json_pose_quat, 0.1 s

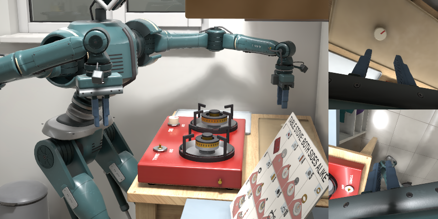R 328 -402 238, 1 0 -100, -65 -76 -1, 12. L 536 455 117, -1 0 -100, 58 -82 0, 46. Base. Camera 1103 -1388 602, -49 83 -26, 86 51 -1
{"right": {"position": [0.328, -0.402, 0.238], "rotation": [0.001, -0.938, 0.347, -0.003], "gripper": 0.012}, "left": {"position": [0.536, 0.455, 0.117], "rotation": [0.001, -0.953, -0.302, 0.004], "gripper": 0.046}, "base": [0.000, 0.000, 0.000]}

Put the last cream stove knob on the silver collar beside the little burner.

{"right": {"position": [0.328, -0.403, 0.237]}, "left": {"position": [0.545, 0.475, 0.084], "rotation": [0.004, -0.955, -0.296, 0.005]}}
